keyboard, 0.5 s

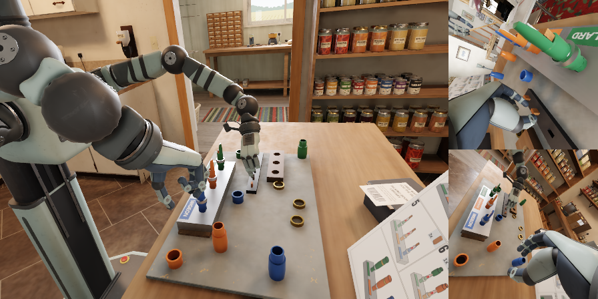R -86 241 321, -1 100 2, 74 0 67, 31, tips 12 18 104, 20 61 105, 5 62 105, -9 34 55. L 56 411 650, 21 98 -5, 23 0 97, 9, tips 13 -24 104, 13 -56 105, 5 -36 62, -8 -34 56. Base. Camera 460, -3 45 89, 100 8 0

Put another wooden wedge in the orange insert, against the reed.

L> f9 x1
